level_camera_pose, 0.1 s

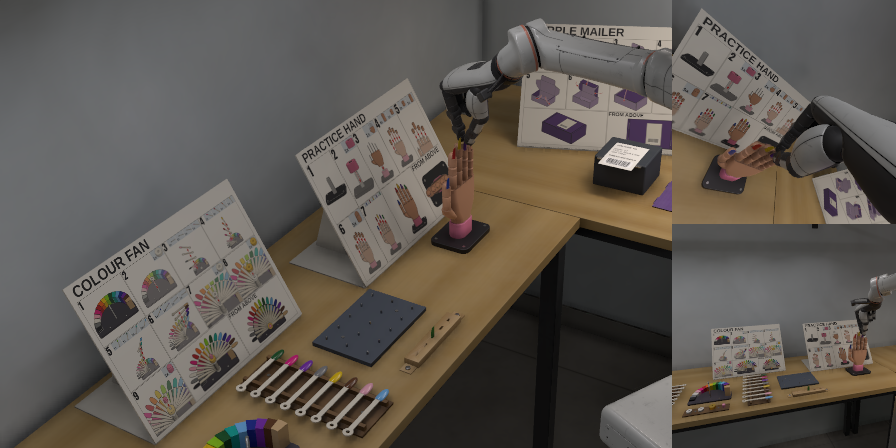R 206 959 1933, 0 98 21, -68 -15 72, 0, tips 22 55 176, 24 74 179, 9 64 89, -14 61 79, -31 60 72. Base. Camera 1200, -3 51 86, 100 6 0
R552740733500598521432485572000t500500500i500500500m500500500r500500500l500500500 B500500500

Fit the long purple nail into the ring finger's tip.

R552741733500598521432485572000t502510497i501490497l501500500
